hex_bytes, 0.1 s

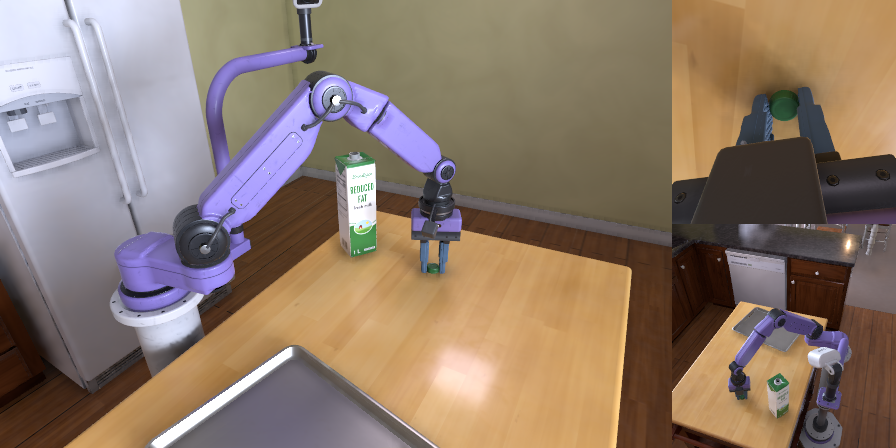R 177 506 759, 0 100 0, 99 0 -15, 26. Camera 521, -3 46 89, 100 6 0

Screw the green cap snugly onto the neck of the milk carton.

82E7EF7327FE800755FF3
